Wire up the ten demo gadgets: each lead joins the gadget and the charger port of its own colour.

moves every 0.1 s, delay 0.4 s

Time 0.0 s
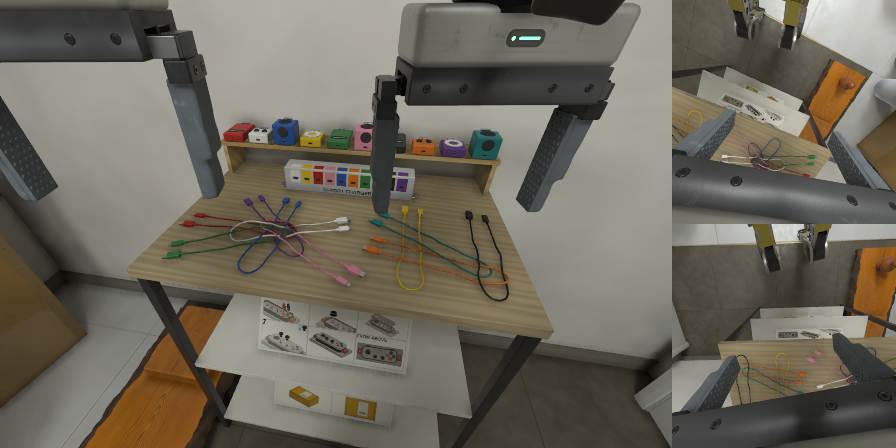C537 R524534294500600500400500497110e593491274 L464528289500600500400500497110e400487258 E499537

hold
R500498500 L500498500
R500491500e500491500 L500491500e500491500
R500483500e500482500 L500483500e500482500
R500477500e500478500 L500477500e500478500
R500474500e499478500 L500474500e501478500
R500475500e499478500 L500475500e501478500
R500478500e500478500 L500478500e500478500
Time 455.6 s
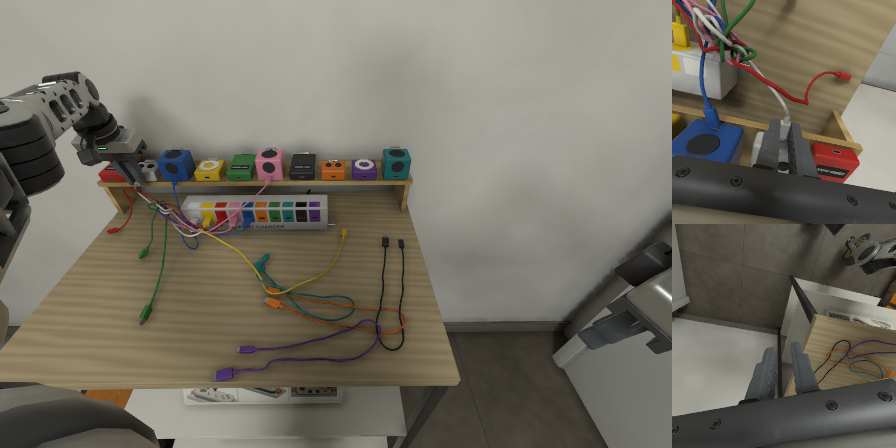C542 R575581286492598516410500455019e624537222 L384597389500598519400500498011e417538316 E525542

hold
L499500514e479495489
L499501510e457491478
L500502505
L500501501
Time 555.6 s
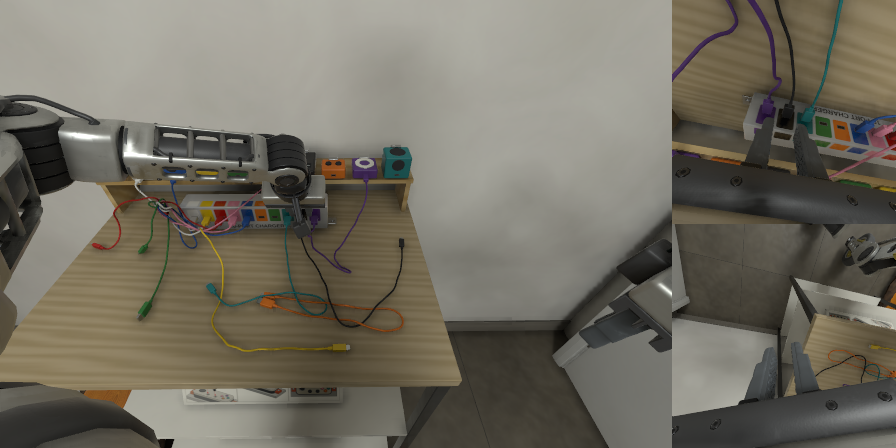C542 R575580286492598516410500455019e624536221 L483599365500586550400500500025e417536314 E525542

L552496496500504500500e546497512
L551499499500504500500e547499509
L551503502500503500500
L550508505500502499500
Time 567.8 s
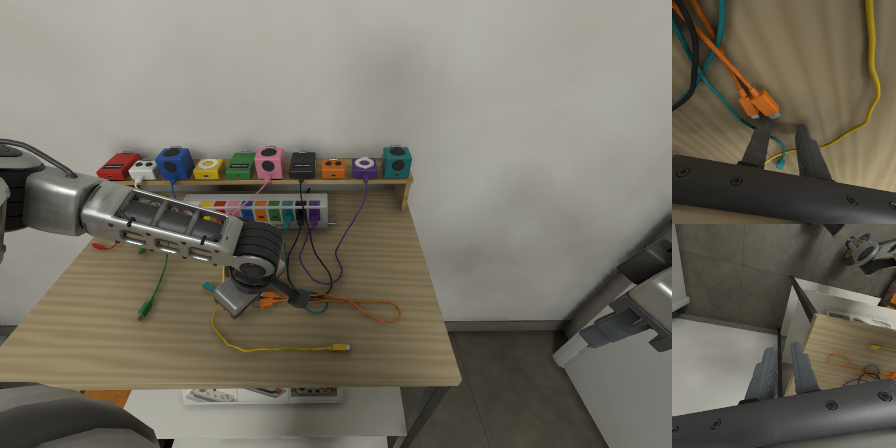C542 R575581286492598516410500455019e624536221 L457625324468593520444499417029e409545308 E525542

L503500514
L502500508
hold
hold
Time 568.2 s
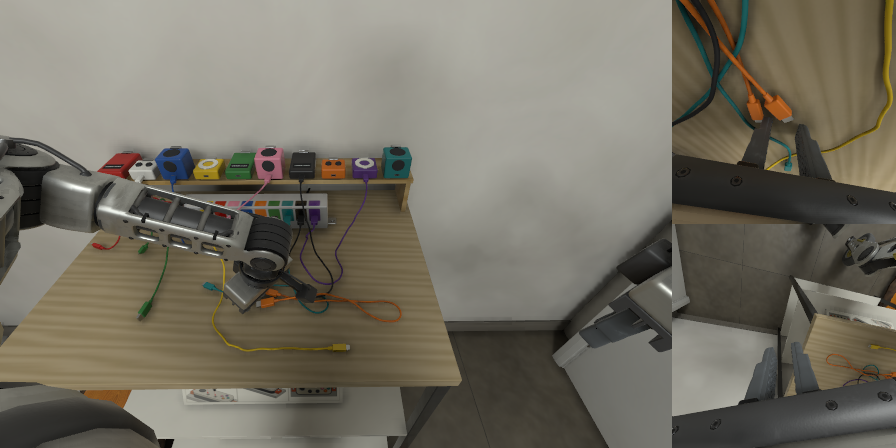C542 R575581286492598516410500455019e624536221 L459625328468593520444499417029e411546310 E525542

hold
hold
L497500497500493499500
L495500493500485499500
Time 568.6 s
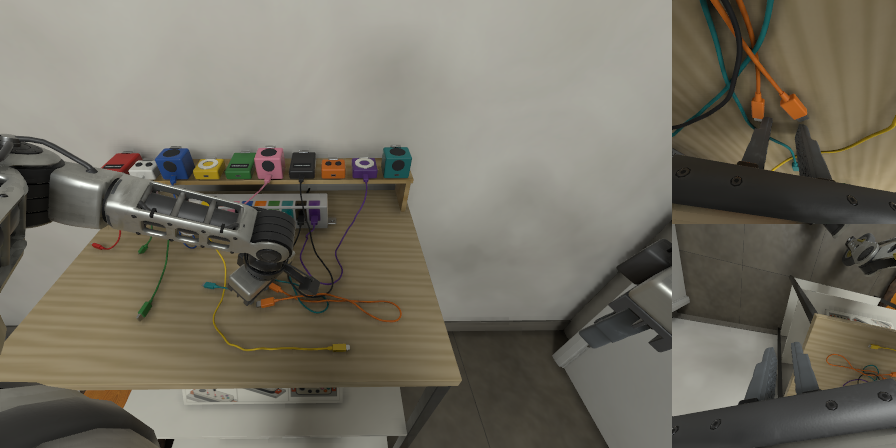C542 R575581286492598516410500455019e624536221 L460625330468593520444499417029e412546310 E525542

L494500492500482499500
L495500492499482499500
L497500491499478499500
L500500492500476499500
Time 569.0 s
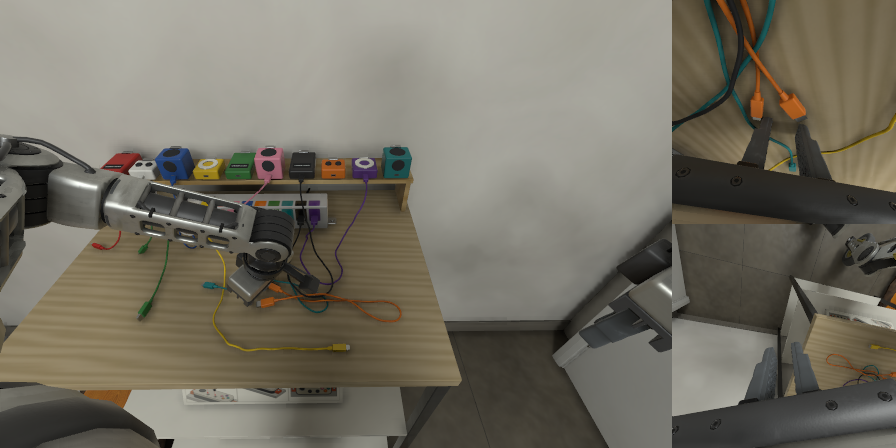C542 R575581286492598516410500455019e624536221 L459625329467593517453499412029e411546310 E525542

L509500495500483499500e508501505
L518501498500493499500
L522501500500497500500
L520500500500498500500
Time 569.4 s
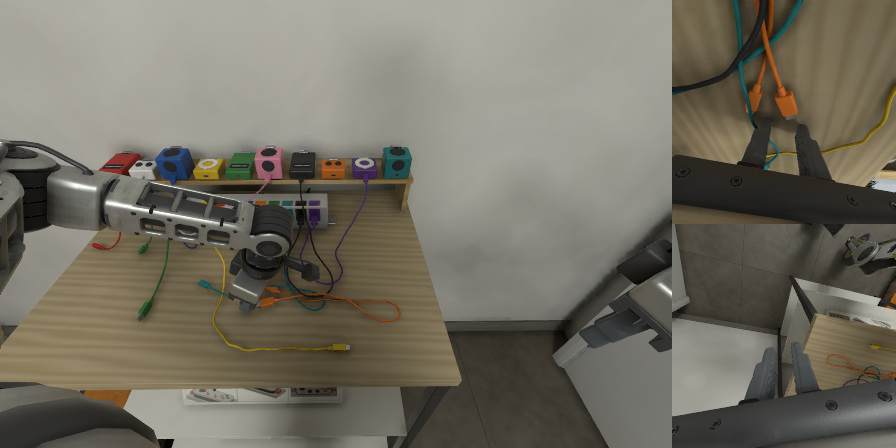C542 R575581286492598516410500455019e624536221 L458625325465594506483499401029e411547309 E525542

L513500500
hold
hold
hold
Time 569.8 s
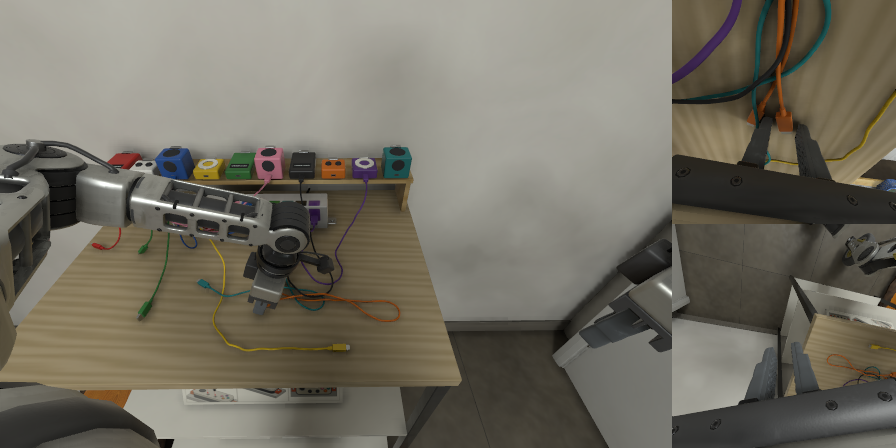C542 R575581286492598516410500455019e624536221 L466625325465594503491500400029e418549313 E525542

L500500500500500500471
hold
hold
hold
hold
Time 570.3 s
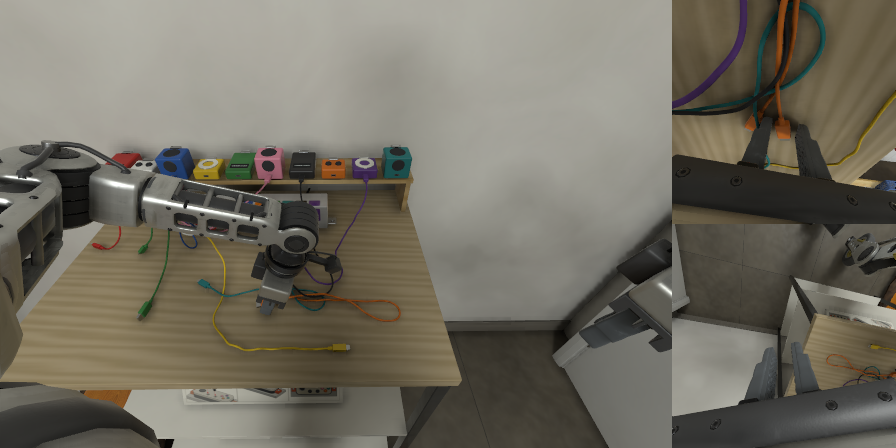C542 R575581286492598516410500455019e624536221 L467625324465594503491500400029e419549313 E525542

hold
L496487503
L492473507500502500500
L485468517500514500500
L480470526500527500500
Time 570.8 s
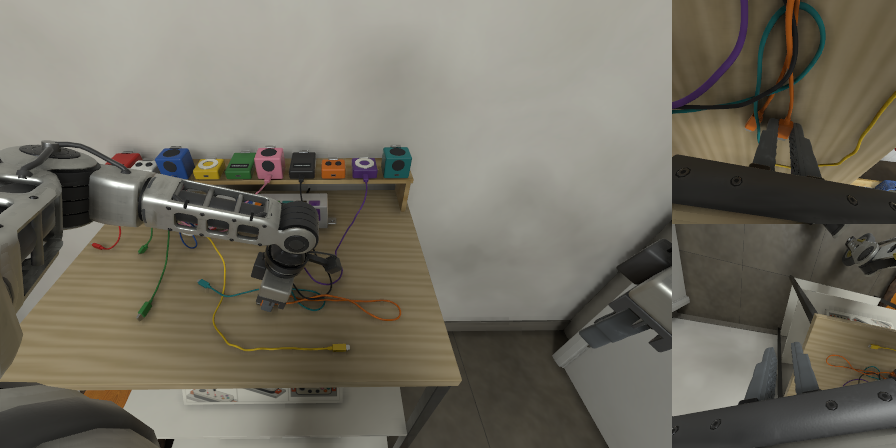C542 R575581286492598516410500455019e624536221 L467625324465594503491500400015e419549313 E525542

L481478530499534500500
L485488529500537500500e482486489
L490496528500538500500
L495500526500538500500
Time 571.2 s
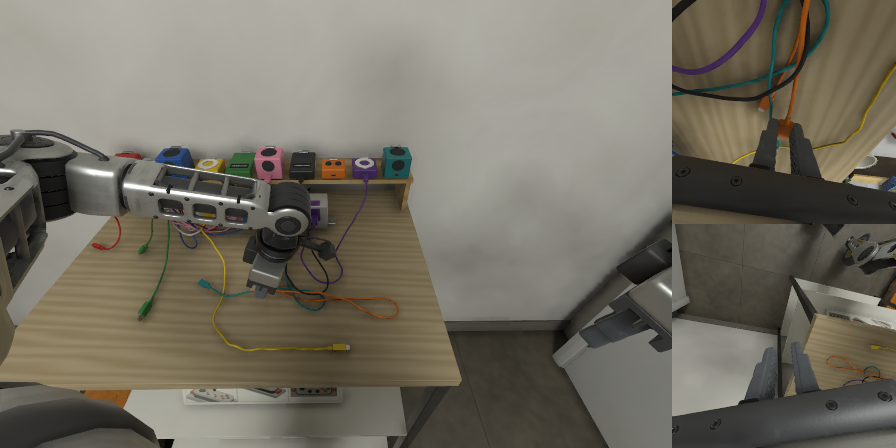C542 R575581286492598516410500455019e624536221 L462615330466594508477500403015e411543310 E525542

L497502525500538500500
L498503525500538500500
L499504527500538500500
L499506531500536500500
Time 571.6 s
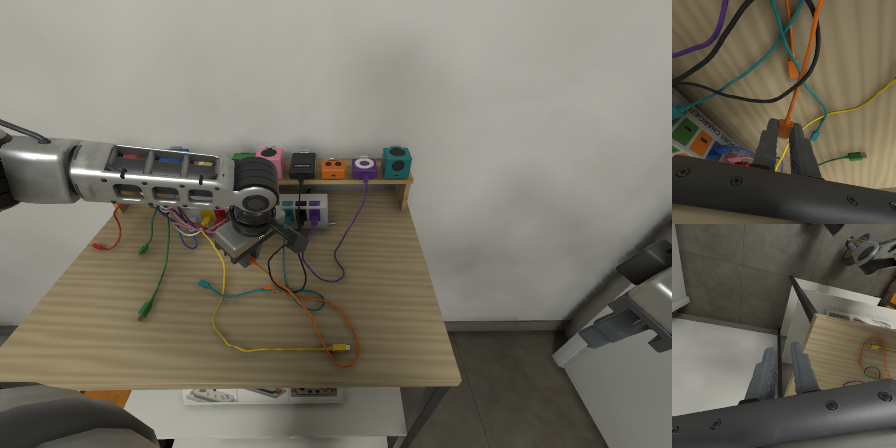C542 R575581286492598516410500455019e624536221 L457610342475594523430499429015e404539306 E525542

L499510535501527500500
L499514537501516500500e510501509
L500513530500508500500
L500508520
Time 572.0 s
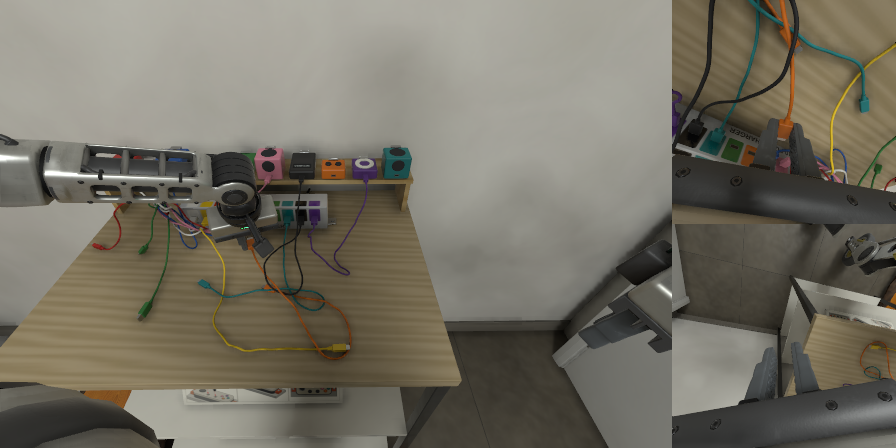C542 R575581286492598516410500455019e624536221 L456612354492594533403500477015e400538302 E525542

L500505509
hold
hold
hold
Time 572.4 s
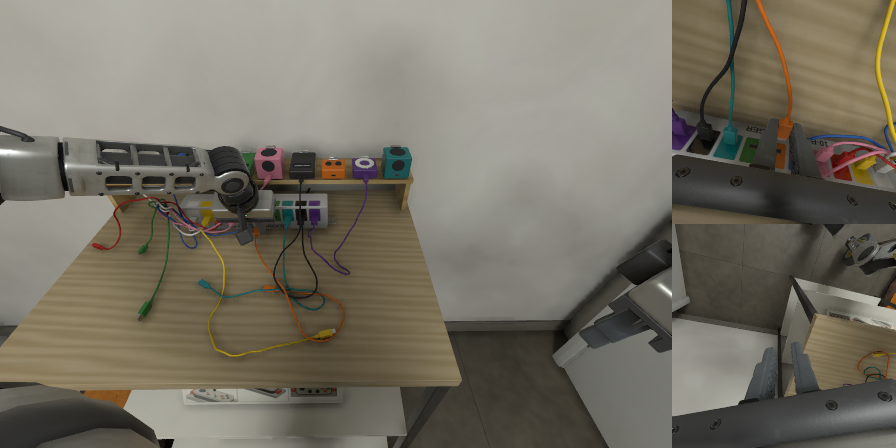C542 R575581286492598516410500455019e624536221 L455617367499594534400500499015e404539306 E525542

L499498504
L499496509
L499497510
L499499508
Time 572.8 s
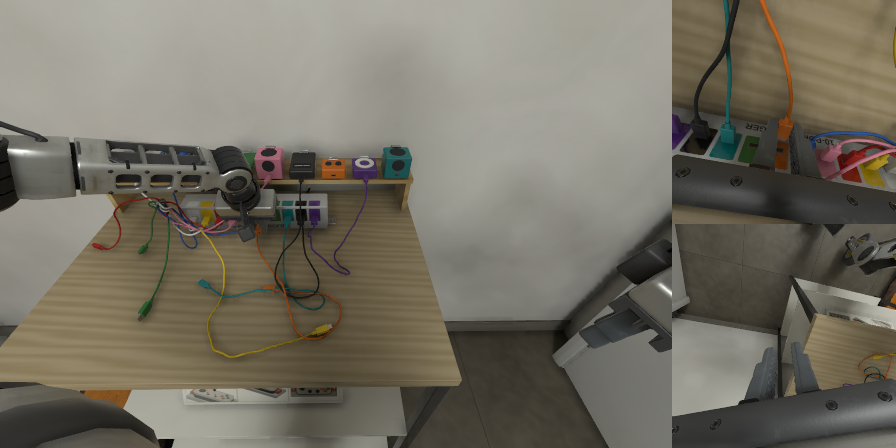C542 R575581286492598516410500455019e624536221 L455618369499594534400500499015e405539306 E525542

L500500507
L500500507
L500501509
L499501512
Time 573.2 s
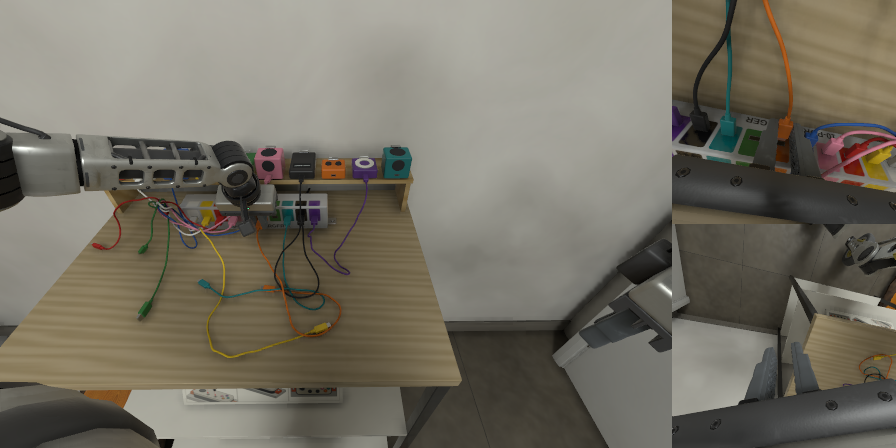C542 R575581286492598516410500455019e624536221 L455617372499594534400500499015e406539307 E525542

L499501513
L499501514
L499502514
hold
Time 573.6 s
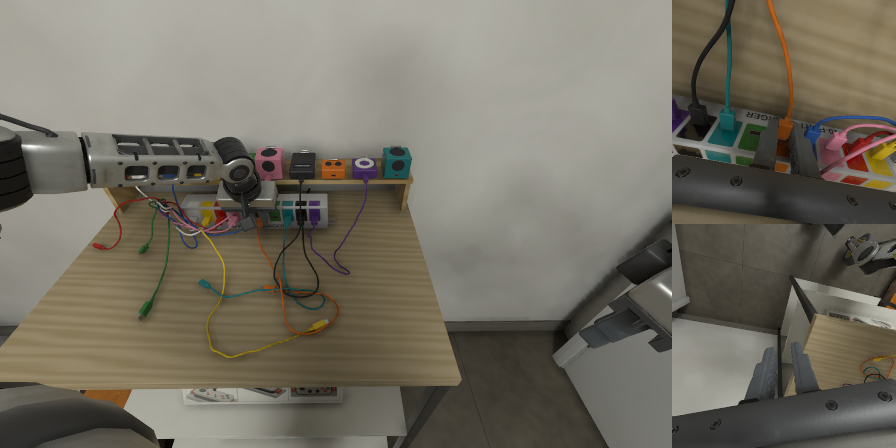C542 R575581286492598516410500455019e624536222 L455616374499594533400500499015e408540309 E525542

L499501511
hold
hold
L499502506
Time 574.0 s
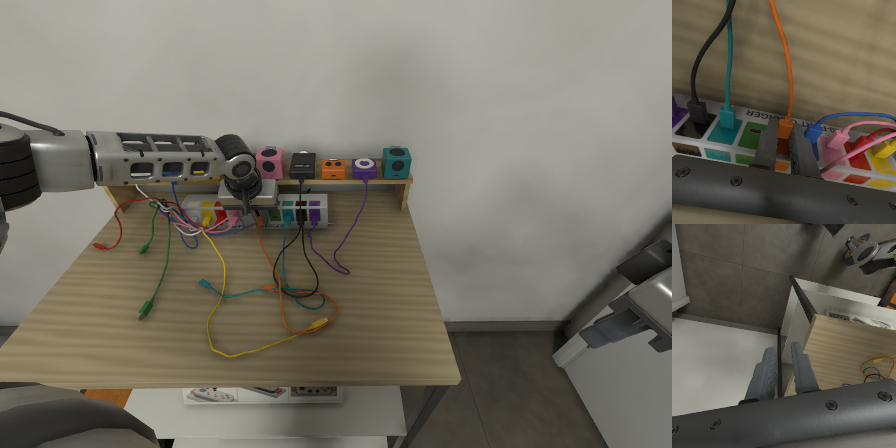C542 R575581286492598516410500455019e624536222 L455616376499595532400500499015e409540310 E525542

L499502501
L499502499
L499502499
hold
L499502499
hold
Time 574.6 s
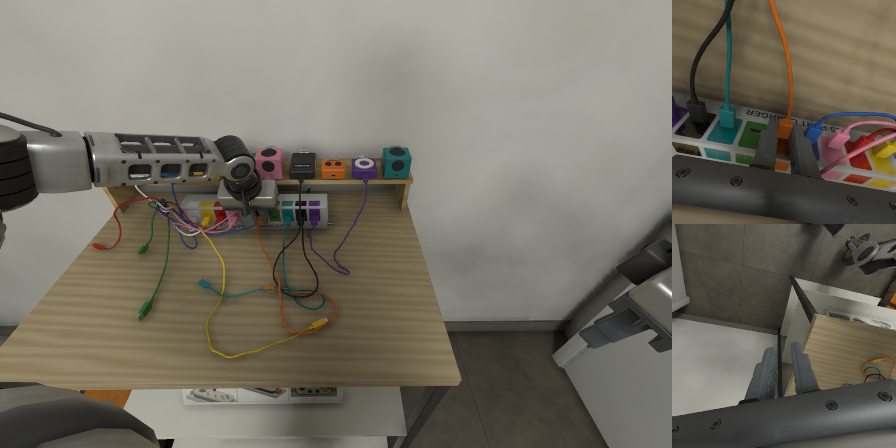C542 R575581286492598516410500455019e624536221 L455616375499594534400500499015e407540308 E525542

hold
L499502500500500500510
hold
L499499501
L500495498499499500500
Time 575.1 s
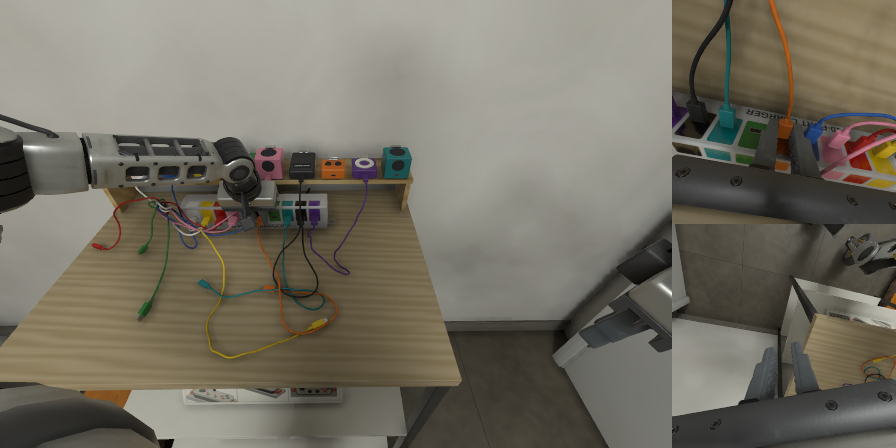C542 R575581286492598516410500455019e624536221 L455617375499594535400500499015e407540308 E525542

L499486491500498501500
L498479484501494501500
L495477477504483502500
L490480471507471504500
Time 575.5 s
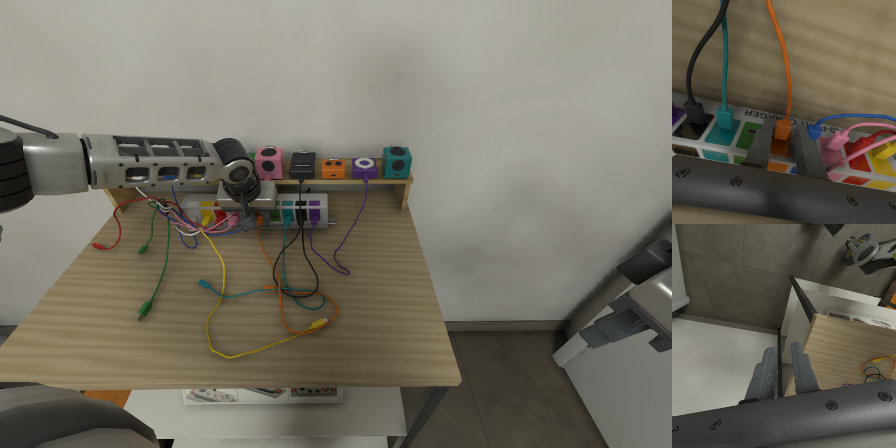C542 R575581286492598516410500455019e624536221 L455616374499594534400500498025e407540308 E525542

L483486466508466505500
L476492463508465504500e493496494
L469500459508465504500
L466505456507467504500
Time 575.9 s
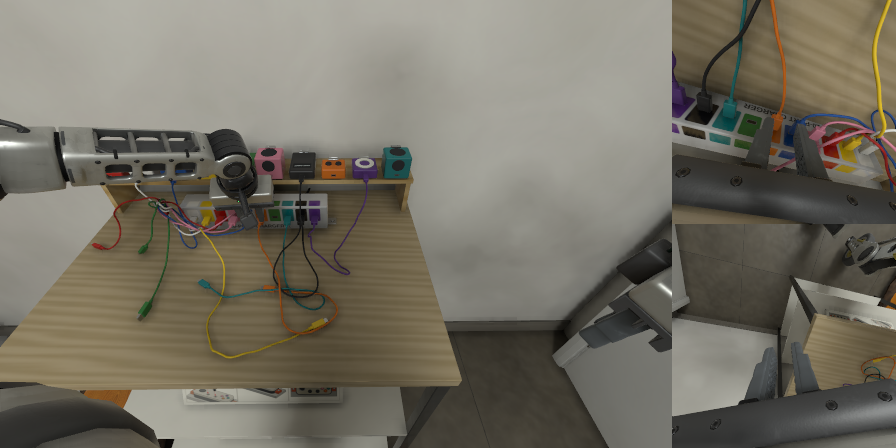C542 R575581286492598516410500455019e624536221 L452607365487592538403497474025e402537305 E525542

L469512457506472504500
L477517464505478503500
L486517474502487502500
L493512484
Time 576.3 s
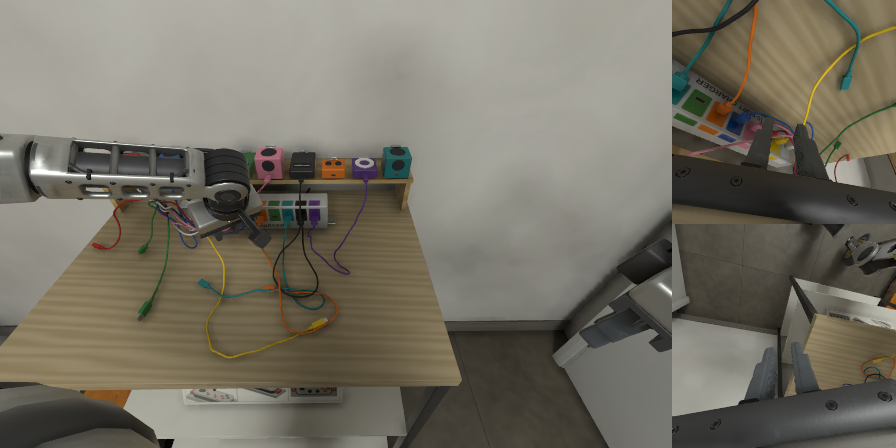C542 R575581286492598516410500455019e624536221 L440606347463586536428498430025e398537300 E525542

L497506492500499500500
L499503497
hold
hold
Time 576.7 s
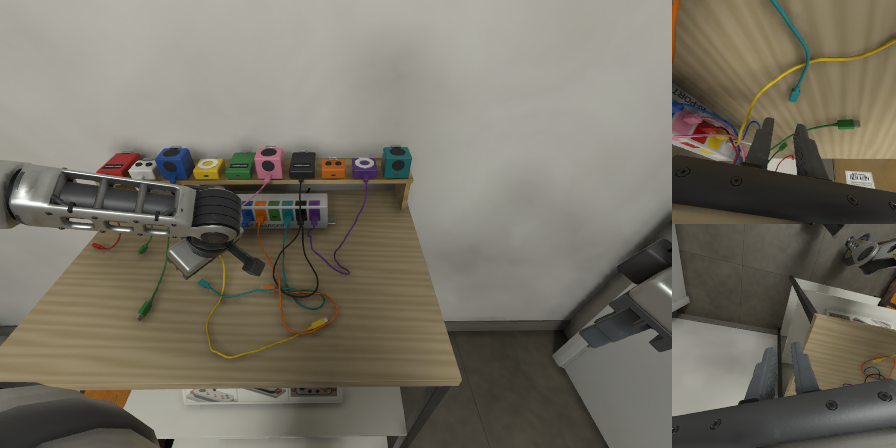C542 R575581286492598516410500455019e624536221 L433612336453583531445499417025e396539298 E525542

L499506501501500501500
L497514502502500503500
L497522502503501505500
L497526502503501505500
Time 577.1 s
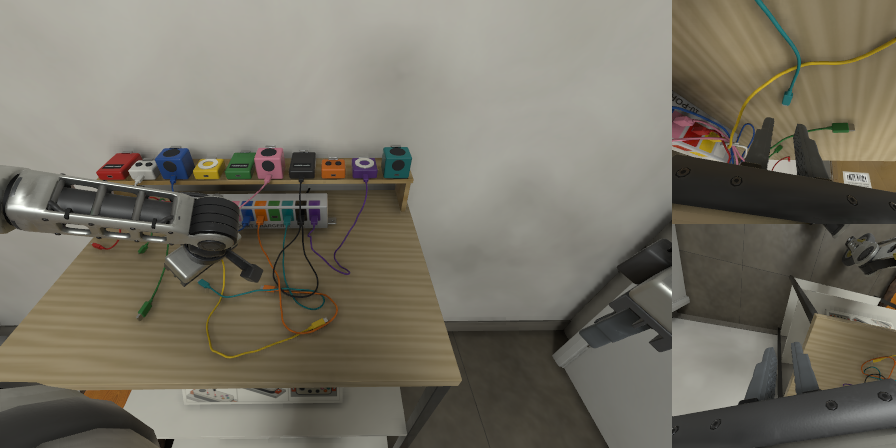C542 R575581286492598516410500455019e624536221 L433613335453583531445499417025e396539298 E525542

L499521500502501503500
L500512500501500501500
L500505500
hold
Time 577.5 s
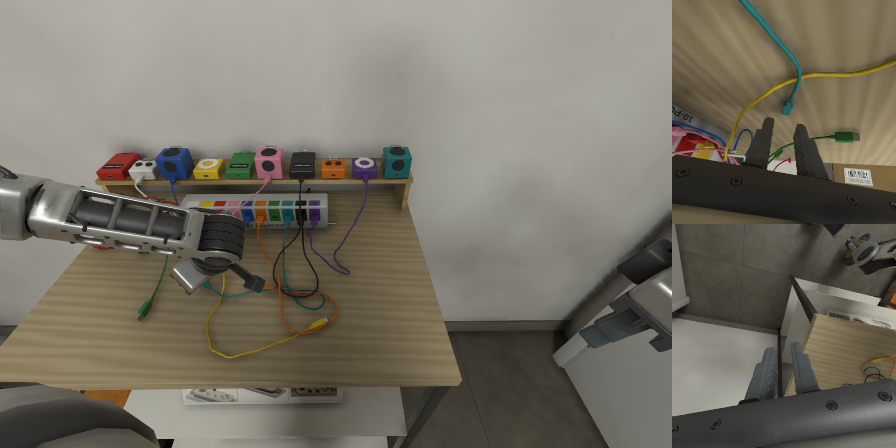C542 R575581286492598516410500455019e624536221 L432621336448578534444499417025e399543301 E525542

hold
L500501500500500500475
hold
hold
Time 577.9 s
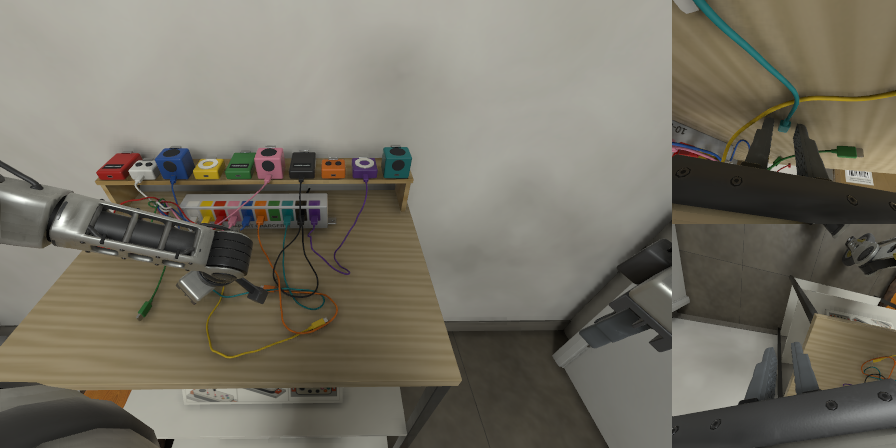C542 R575581286492598516410500455019e624536221 L432625336447578535444499417025e401545302 E525542

hold
hold
hold
L503488500499505500500e496492498
L508474501499511500500e493488495
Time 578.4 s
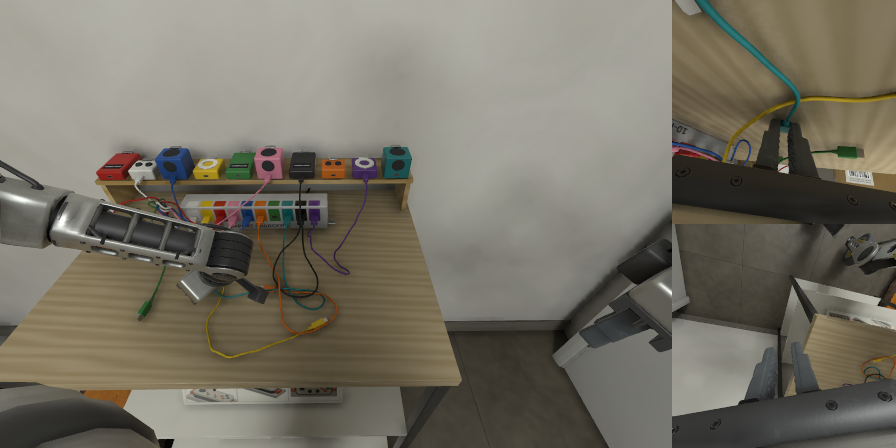C542 R575581286492598516410500455019e624536221 L432625336447577535444500417011e401545302 E525542

L517461504500517500500e489486492
L525455505500523500500e488485491
L533454506500528500500
L539458507500530500500
L544465508500530500500
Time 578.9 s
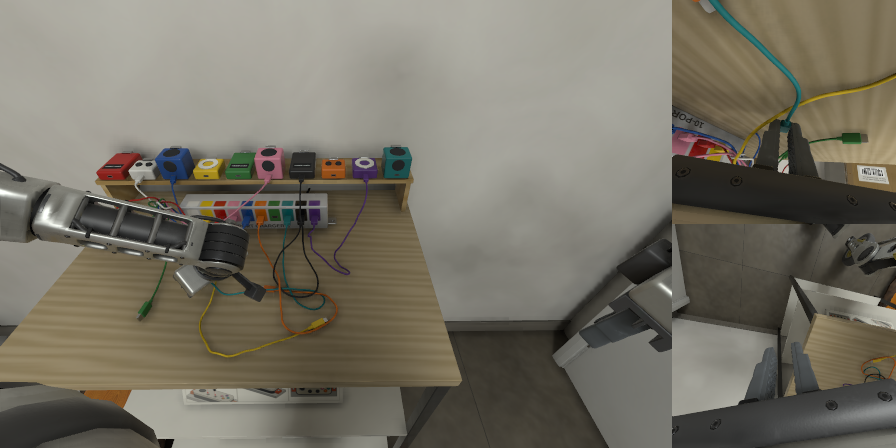C542 R575581286492598516410500455019e624536221 L436615336453578542432499426011e398540300 E525542

L548472508500531500500
L553479508500531500500
L556485509500530499500
L557491510500526499500e523494521
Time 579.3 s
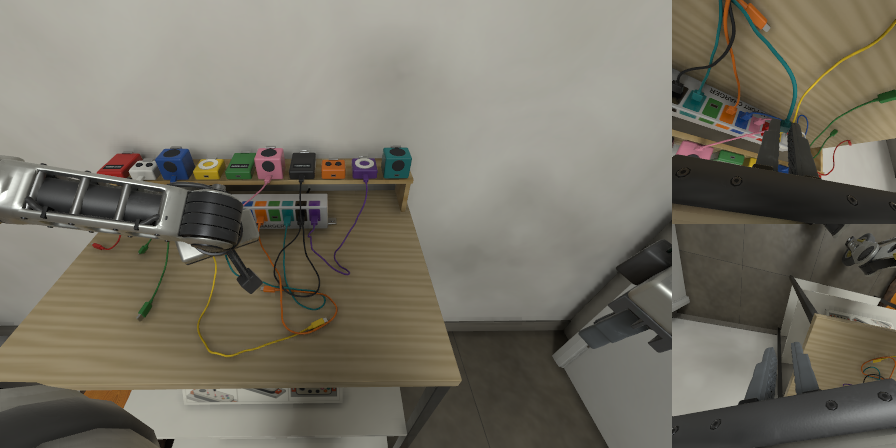C542 R575581286492598516410500455019e624536221 L452597339475578557408499462011e396536299 E525542

L558496510500522500500
L558499510500518500500
L556502509500515499500
L550502509500512499500
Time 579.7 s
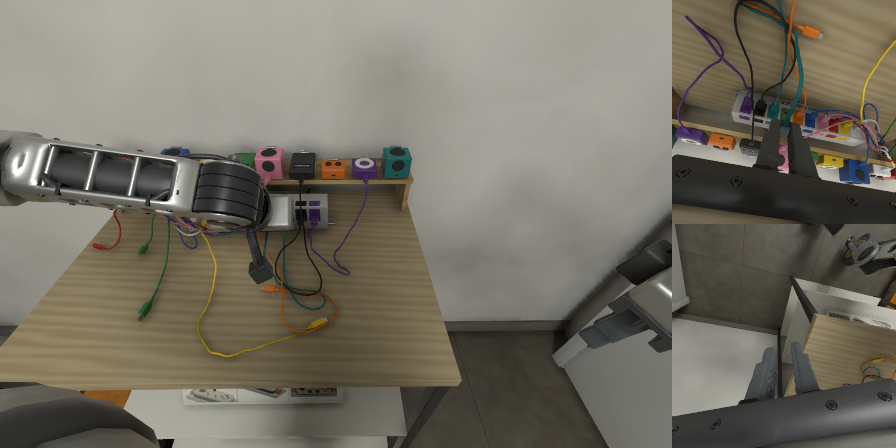C542 R575581286492598516410500455019e624536221 L476590343502578562400500504011e403534306 E525542

L543503508500508500500
L531502506500505500500e527498511
L520501503500503499500
L510500502500502499500
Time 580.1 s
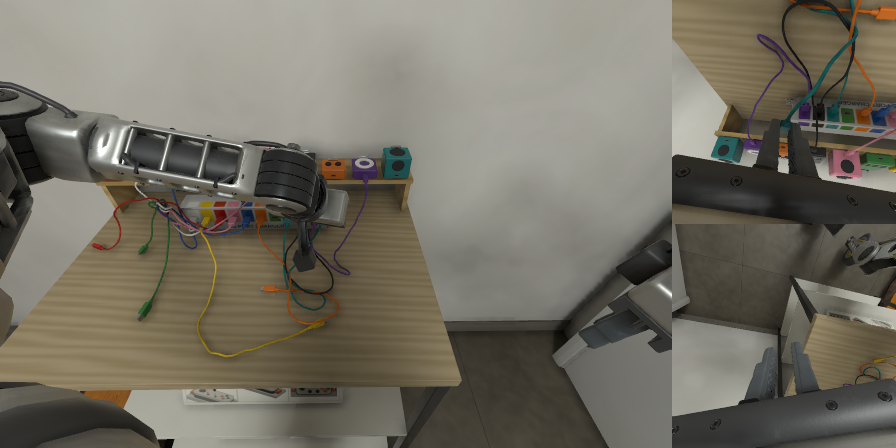C542 R575581286492598516410500455019e624536221 L499590347517578560404499527011e419535316 E525542

hold
hold
hold
L508502506500498500500
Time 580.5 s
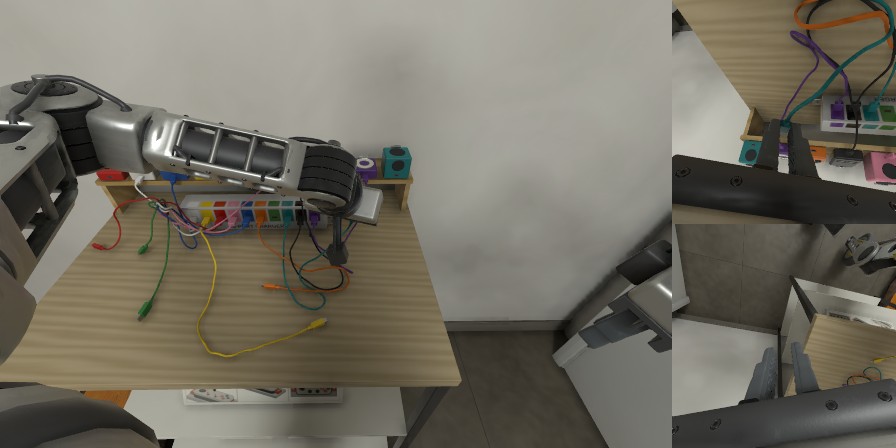C542 R575581286492598516410500455019e624536221 L509591349520578559405500533011e427534319 E525542

L518503514500496500500
L527505524500494500500
L532506530501491500500
L533507533501489500500
L532507535500487500500e549505502
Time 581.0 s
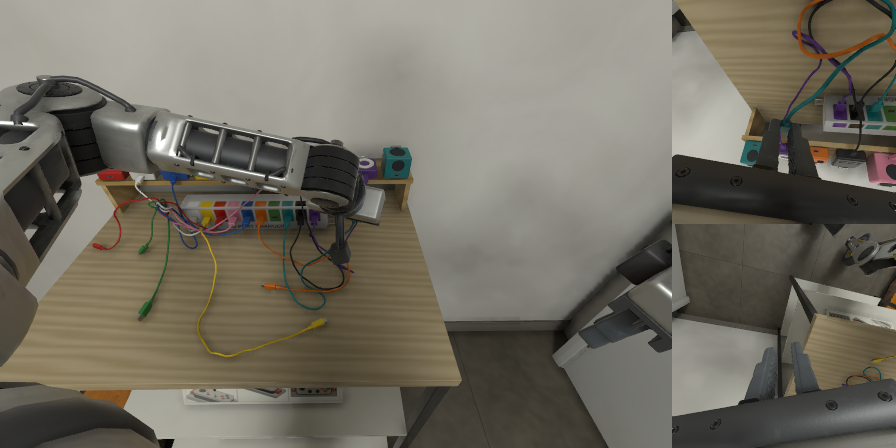C542 R575581286492598516410500455019e624536221 L512591351519578559405500531011e432535320 E525542

L529507538500486500500e550504498
L526507539501487500500e550507494
L520506537501490500500e544507492
L514504534501493500500
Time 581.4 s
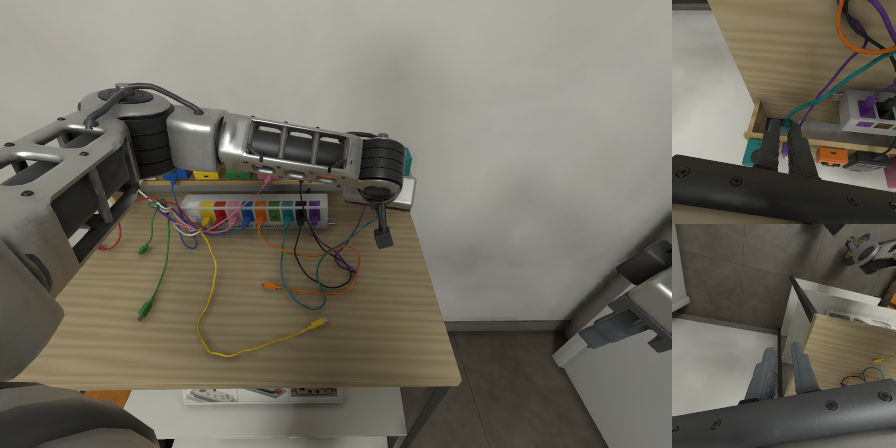C542 R575581286492598516410500455019e624536221 L525594364510578561402499517011e452538323 E525542

L508502527
L504501518
L501500509
hold
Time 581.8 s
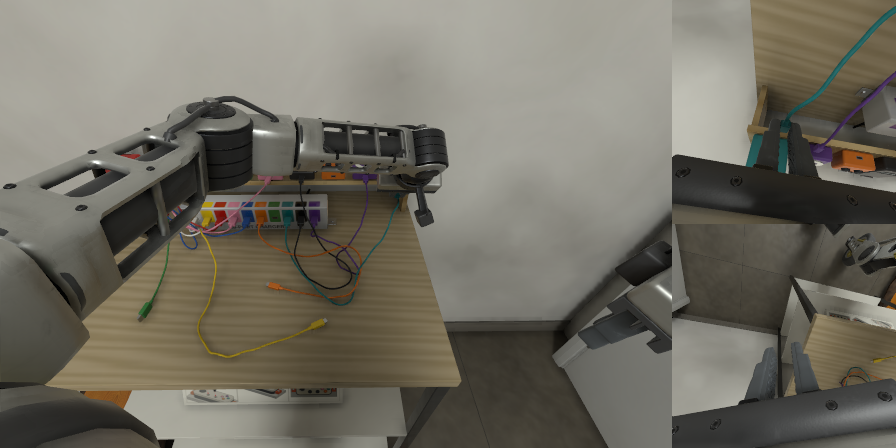C542 R575581286492598516410500455019e624536221 L535597380499578562400499500011e471541320 E525542

hold
hold
hold
L499499505
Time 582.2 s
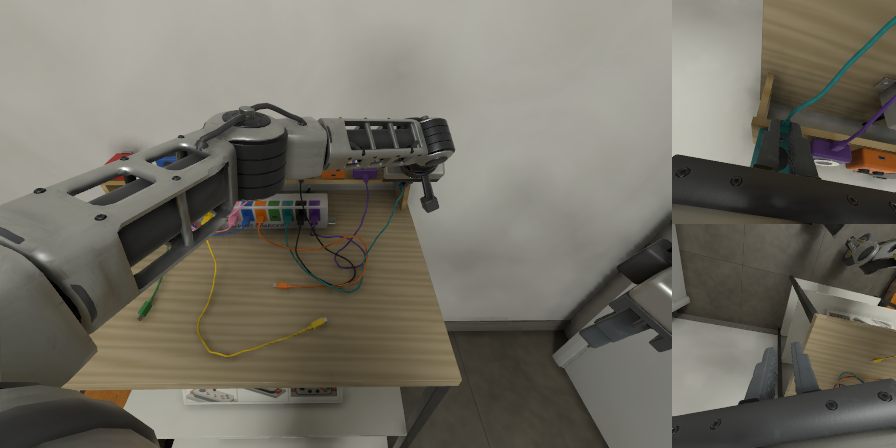C542 R575581286492598516410500455019e624536221 L537597387498578563400499498011e475542318 E525542

L498497510
L499498510
L500499508
L500500506
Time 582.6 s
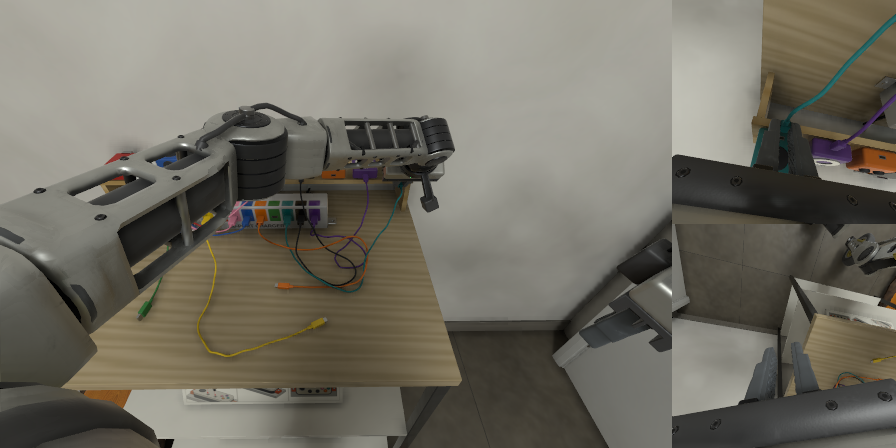C542 R575581286492598516410500455019e624536221 L537597387498578563400499499011e476542318 E525542

L500500507
L500501510
L499501513
L499501514
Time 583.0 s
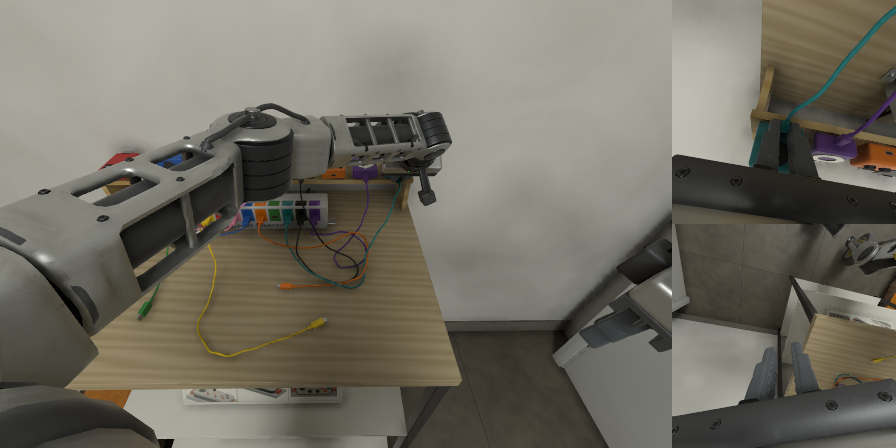C542 R575581286492598516410500455019e624536221 L536596391498578563400499499012e478542317 E525542

L499501514
hold
hold
hold
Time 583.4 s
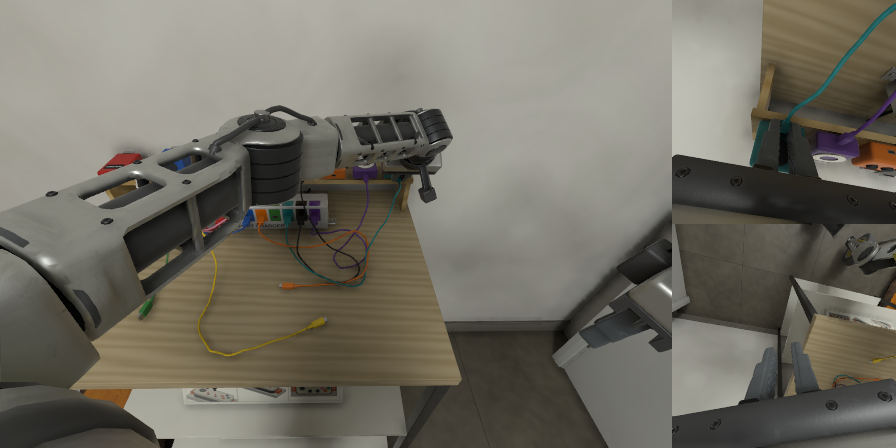C542 R575580286492598516410500455019e624536222 L537597393498579561400499498011e481542317 E525542

hold
hold
L499502507
L499504503
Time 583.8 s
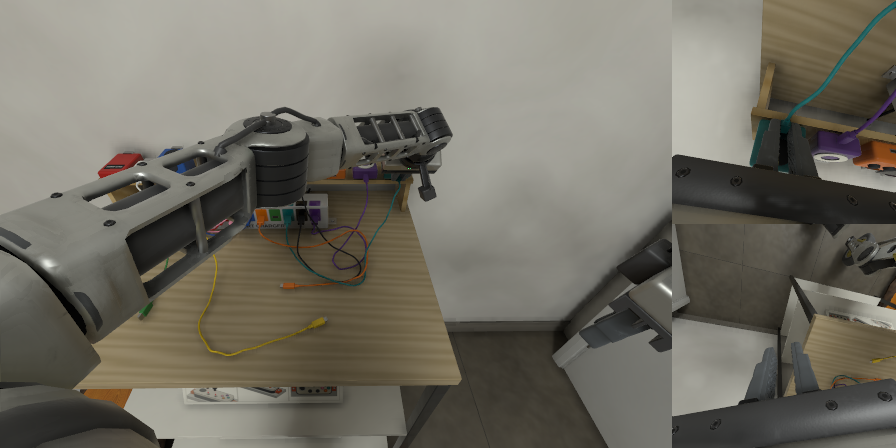C542 R575580286492598516410500455019e624536222 L537597393498579561400498498011e482542316 E525542

L499504501502500499500
L499504500
hold
hold
hold
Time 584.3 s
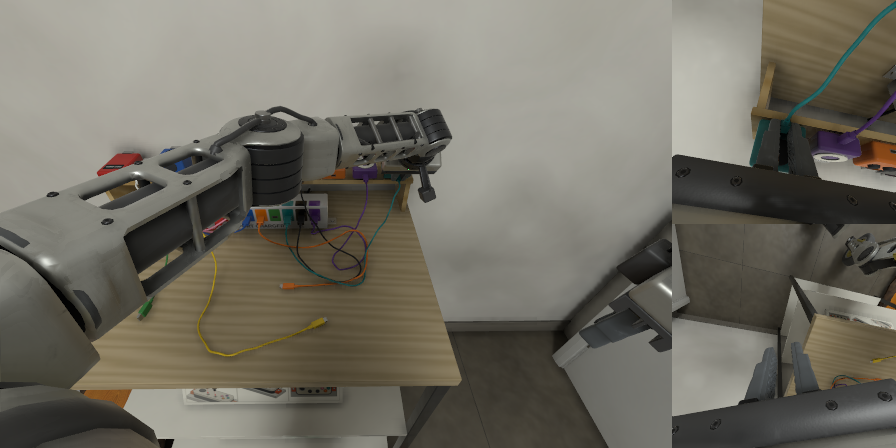C542 R575581286492598516410500455019e624536221 L536597392498578563400499498011e479542317 E525542

L499504501499500500515
L499504502
L499500502
L500495497
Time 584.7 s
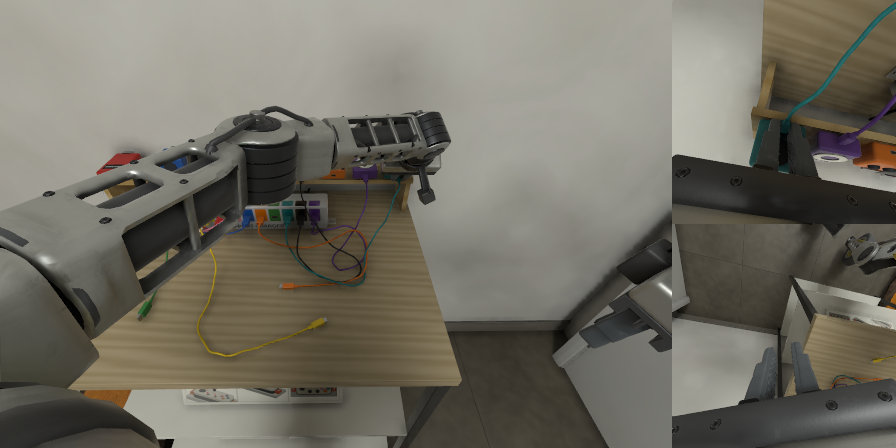C542 R575581286492598516410500455019e624536221 L536597392499577564400500498011e478542317 E525542

L498488489
L496483480500498500500e482486509
L492482471498490499500
L487484464496481497500
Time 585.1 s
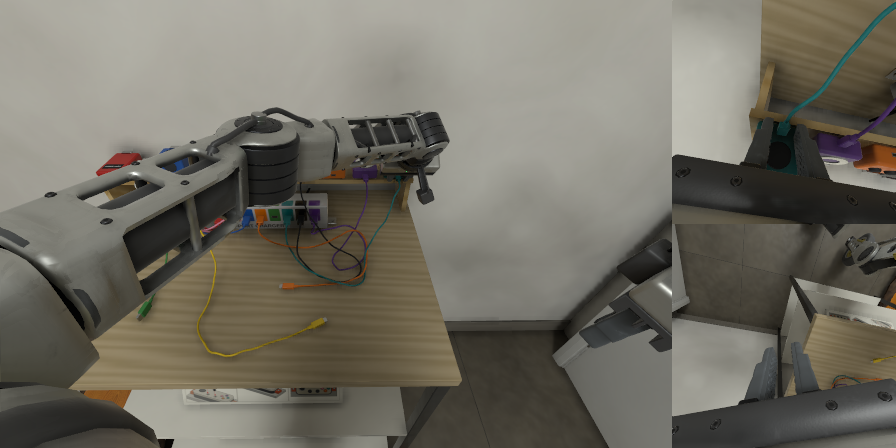C542 R575581286492598516410500455019e624536221 L536597392499578563400500499026e478542317 E525542

L479491463494472495500
L470498465493466495500
L460503464493465495500e481502504
L453506463493467495500e472504506
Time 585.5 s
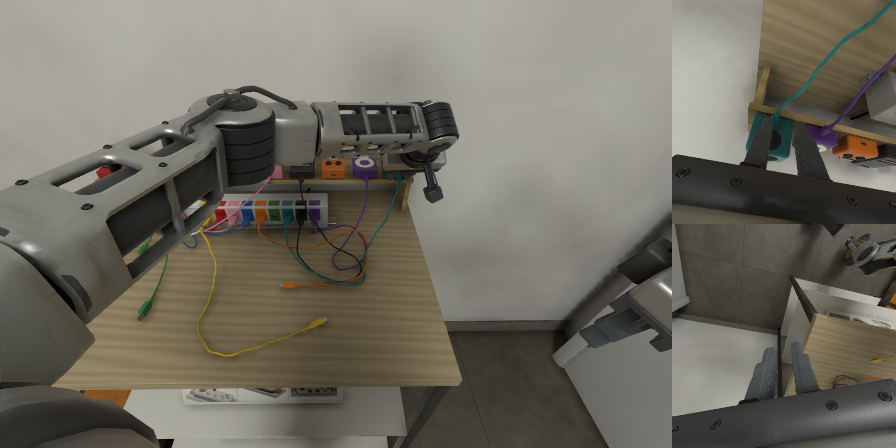C542 R575580286492598516410500455019e624536221 L533589380492579560401502484026e471537320 E525542

L449508464494470496500e463505505
L449510465494472496500
L450512465494474496500
L450515466494475496500e457505498
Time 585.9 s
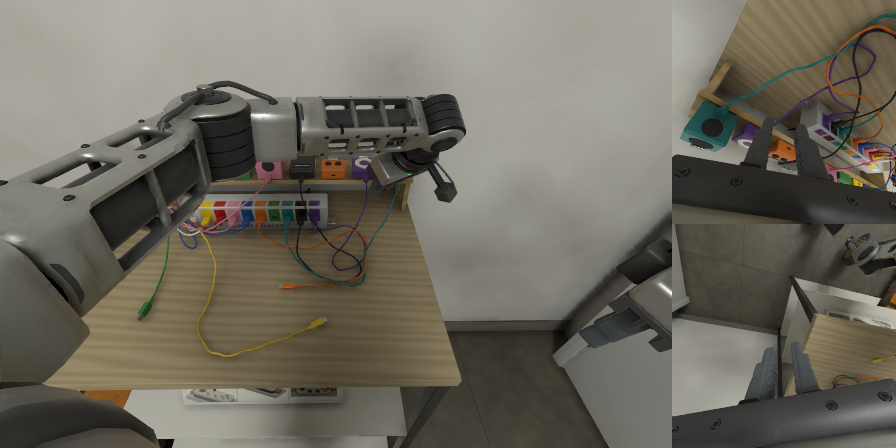C542 R575581286492598516410500455019e624536221 L517590365473586544420506440026e462538322 E525542

L451519466494474497500e459501496
L455522466495475497500
L462525469495479497500
L469525474496484498500
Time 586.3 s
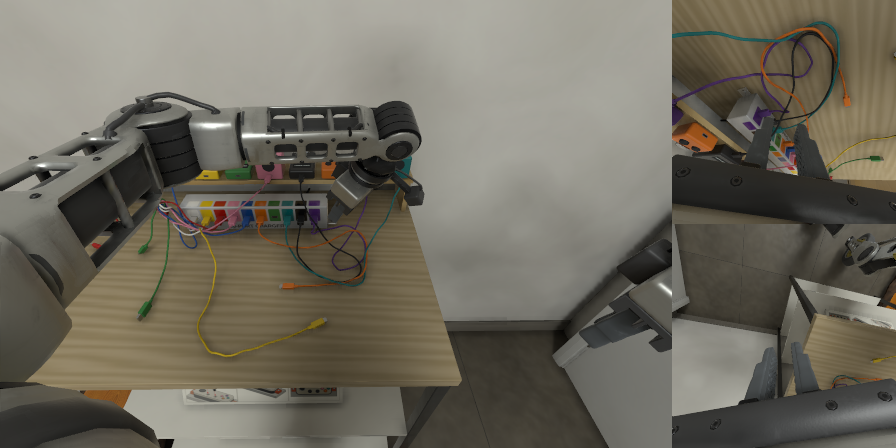C542 R575581286492598516410500455019e624536221 L496595350466590525449504414026e444541322 E525542

L480520482498491499500
L489515489
L495508494499499500500
L498503498
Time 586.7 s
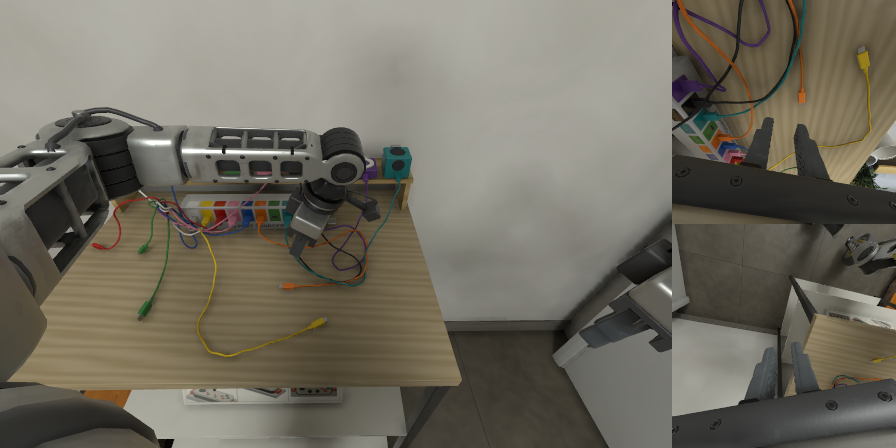C542 R575581286492598516410500455019e624536221 L479604337464593508478500402026e429545318 E525542

hold
hold
L500507501500499500500
L500515502500498501500
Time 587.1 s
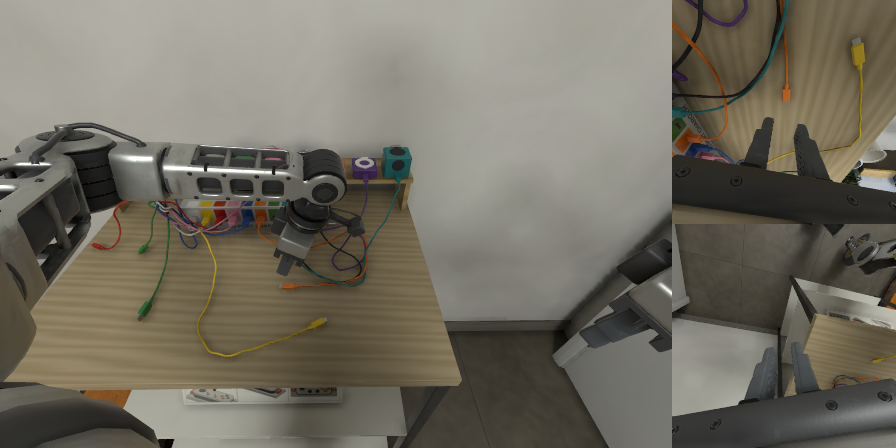C542 R575581286492598516410500455019e624536221 L476608334465593506481499402026e425546317 E525542

L500523502500496501500
L501527502501495501500
L500527501501497501500
L500524500500498501500e506507500
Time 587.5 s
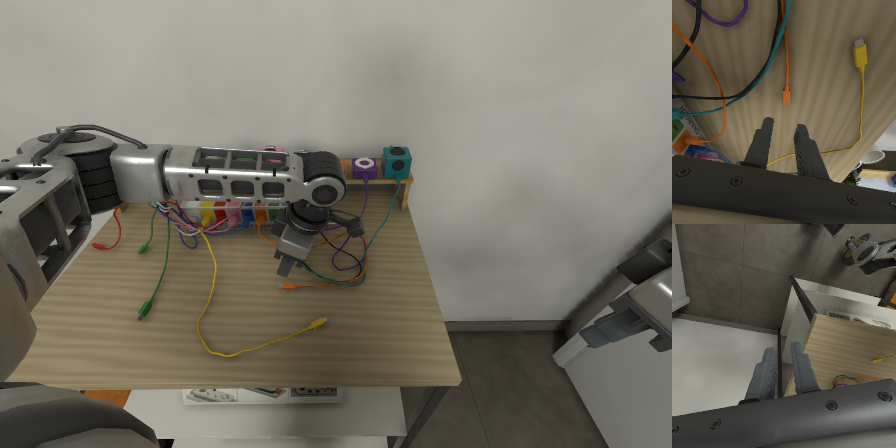C542 R575581286492598516410500455019e624536221 L476611334464593505482499402026e426548317 E525542

L500517500500499500500
L500511500
hold
L500502500
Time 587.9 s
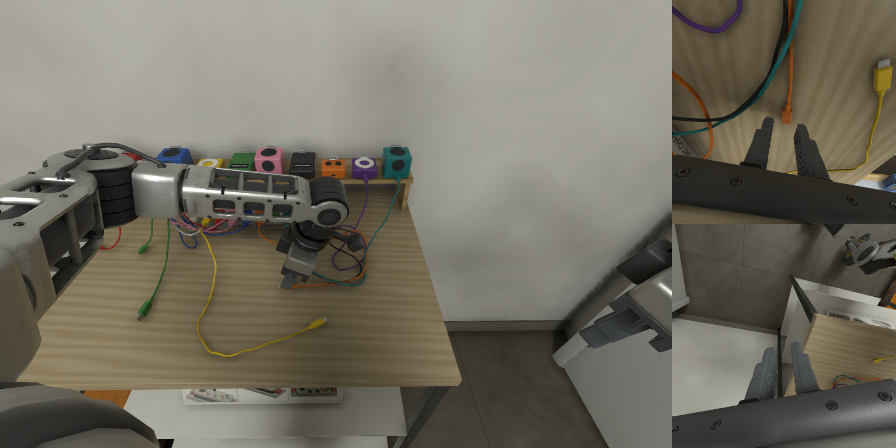C542 R575581286492598516410500455019e624536221 L476623335462592504488499401026e429552317 E525542

hold
hold
L500502500500500500474
hold
hold
